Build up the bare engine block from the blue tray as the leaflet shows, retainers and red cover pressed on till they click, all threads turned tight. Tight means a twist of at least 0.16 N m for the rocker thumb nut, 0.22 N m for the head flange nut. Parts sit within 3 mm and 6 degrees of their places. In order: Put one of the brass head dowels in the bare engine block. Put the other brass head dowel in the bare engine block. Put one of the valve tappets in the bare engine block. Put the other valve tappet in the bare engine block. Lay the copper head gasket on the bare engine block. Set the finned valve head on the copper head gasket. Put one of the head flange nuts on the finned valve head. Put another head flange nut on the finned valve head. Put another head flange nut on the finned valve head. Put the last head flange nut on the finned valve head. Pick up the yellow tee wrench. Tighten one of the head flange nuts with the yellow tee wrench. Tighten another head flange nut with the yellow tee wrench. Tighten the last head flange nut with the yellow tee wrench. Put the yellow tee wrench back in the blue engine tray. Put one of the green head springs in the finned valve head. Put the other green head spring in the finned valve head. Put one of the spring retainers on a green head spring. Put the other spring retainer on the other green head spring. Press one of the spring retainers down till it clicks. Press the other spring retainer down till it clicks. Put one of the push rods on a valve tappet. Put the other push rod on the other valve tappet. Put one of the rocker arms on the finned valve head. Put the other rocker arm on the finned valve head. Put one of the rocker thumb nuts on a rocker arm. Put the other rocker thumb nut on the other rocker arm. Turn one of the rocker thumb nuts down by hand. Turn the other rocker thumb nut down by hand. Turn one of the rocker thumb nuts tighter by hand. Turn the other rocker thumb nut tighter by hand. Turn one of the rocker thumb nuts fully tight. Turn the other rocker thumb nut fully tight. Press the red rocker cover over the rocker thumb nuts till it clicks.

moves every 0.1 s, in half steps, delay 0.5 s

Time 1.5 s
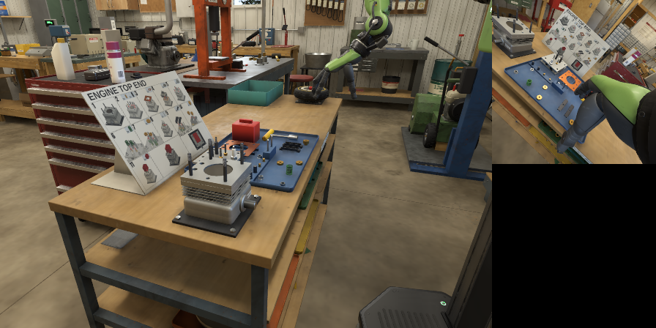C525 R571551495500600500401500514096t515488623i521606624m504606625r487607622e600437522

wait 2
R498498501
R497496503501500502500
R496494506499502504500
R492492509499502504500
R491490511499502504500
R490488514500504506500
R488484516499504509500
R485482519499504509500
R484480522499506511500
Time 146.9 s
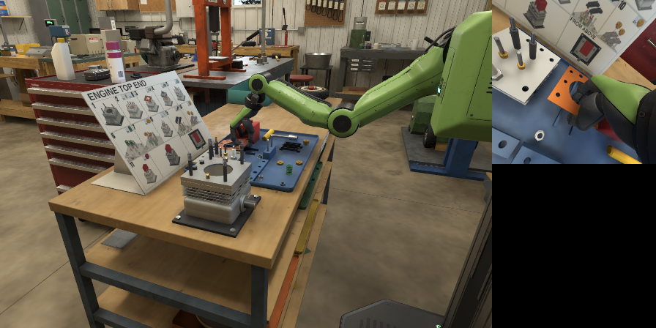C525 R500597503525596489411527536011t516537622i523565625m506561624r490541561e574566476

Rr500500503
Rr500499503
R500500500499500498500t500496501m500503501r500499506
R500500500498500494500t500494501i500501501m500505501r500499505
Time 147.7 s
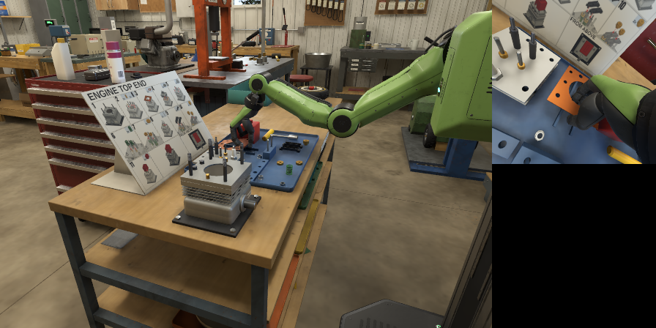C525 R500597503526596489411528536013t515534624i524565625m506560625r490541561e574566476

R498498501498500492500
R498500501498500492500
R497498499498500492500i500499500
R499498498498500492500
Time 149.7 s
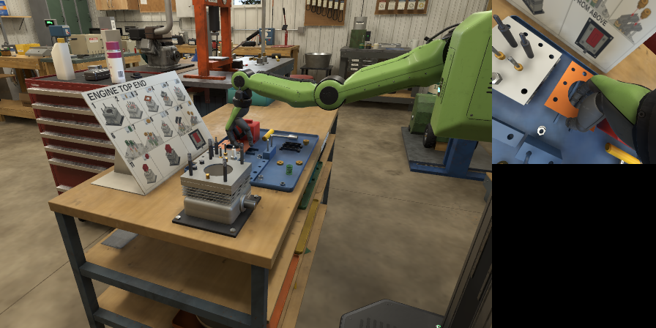C525 R500596503549585480421553532022t515528624i524565625m506565626r490540566e564546480

R500498500499500498500
R500498500499500496500
hold
Rm501500499
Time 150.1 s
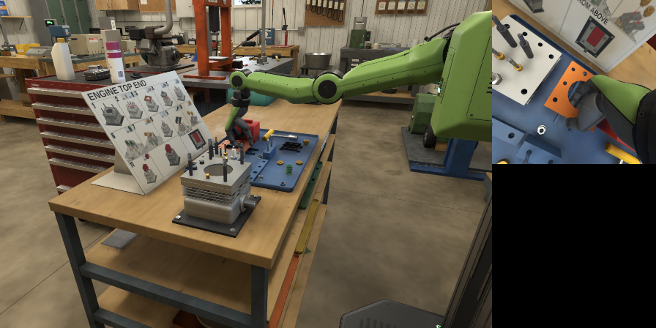C525 R500596503552583479423556531022t515528624i524565625m506566626r490540566e562541481

hold
R500500500
hold
Rm499499500
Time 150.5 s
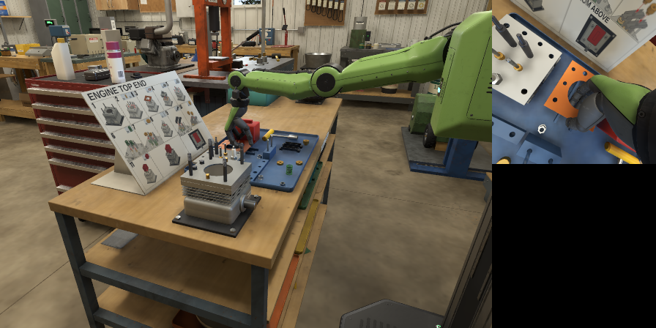C525 R500596503553582478424558530022t515528624i524565625m506566626r490540566e561536482

hold
hold
Rt500501500i500499500m500499500
Rt501506498i500497499m500498499
Rt501512497i499495499m500495498r500500497
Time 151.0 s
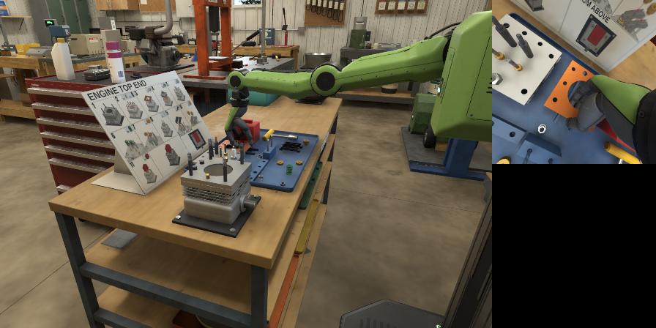C525 R500596503553582478424558530022t515528624i524565625m506566625r490540566e561537481

Rt502516495i499492498m500493497
Rr500500497
Rt501509497i499494498m500494498r500500497
Rt500504499r500500497
Rt498486505i501505502m500504503r500500504
hold
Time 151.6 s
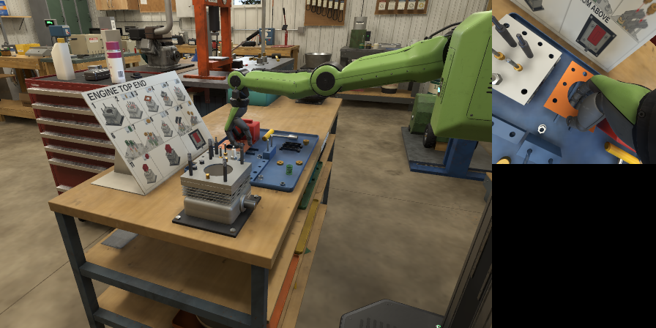C525 R500596503553582478424558530011t516537622i523562625m506563624r490540564e561537481

hold
hold
hold
hold
